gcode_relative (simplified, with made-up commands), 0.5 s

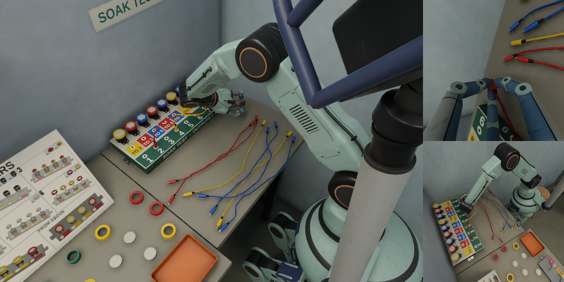R 438 -190 55, -29 -77 -57, 21 53 -82, 6, tips 0 -14 145, 9 4 146, -9 2 146. Base. Camera -1 489 781, 43 -49 -76, -77 -64 -3

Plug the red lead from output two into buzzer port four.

G91 G1 X0.0 Y-0.1 Z4.8 A0.0 B0.0 C0.0 S0.0
